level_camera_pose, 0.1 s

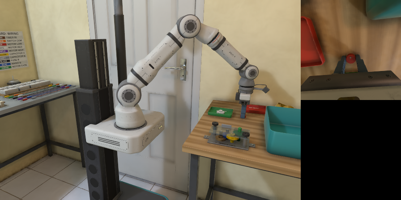R 471 403 1018, -1 100 0, -44 0 -90, 29. Base. Camera 1236, -1 29 96, 100 2 0
R618601504499600500456500410029 B500500500

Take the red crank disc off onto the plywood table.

R618601504499600500456500410042
